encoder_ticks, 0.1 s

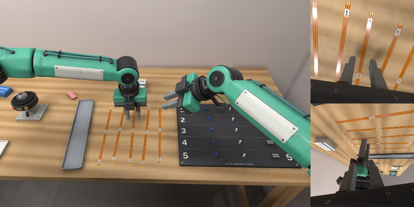R joints 93 70 -90 110 123 -52 -64, 573 -249 138, 22 72 -65, -97 6 -25, 24. L joints 100 -2 -108 74 105 -76 81, 598 -120 23, 0 0 -100, 15 -99 0, 28. Torso joints 501. Camera 86 -294 610, 70 12 -70, 15 -99 -2
3103,2844,1024,3296,3450,1451,1325,24,3186,2027,822,2885,3242,1185,2965,28,501

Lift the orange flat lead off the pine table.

3085,2844,1045,3297,3443,1447,1020,24,3176,2024,816,2880,3235,1192,2965,25,501
